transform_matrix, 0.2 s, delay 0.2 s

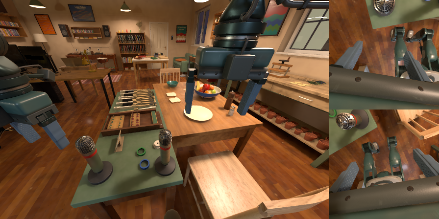R 338 -97 375, 0 0 -100, 0 -100 0, 110. L 289 301 302, 0 0 -100, -16 -99 0, 82. Base. Camera 119 5 505, 85 5 -53, 6 -100 0
right matrix: 1.000 0.001 0.000 0.338 0.001 -1.000 0.000 -0.097 0.000 0.000 -1.000 0.375; gripper: 0.110
left matrix: 0.988 -0.156 0.002 0.289 -0.156 -0.988 -0.003 0.301 0.003 0.002 -1.000 0.302; gripper: 0.082
base: 0.000 0.000 0.000

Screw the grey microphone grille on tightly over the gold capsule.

done
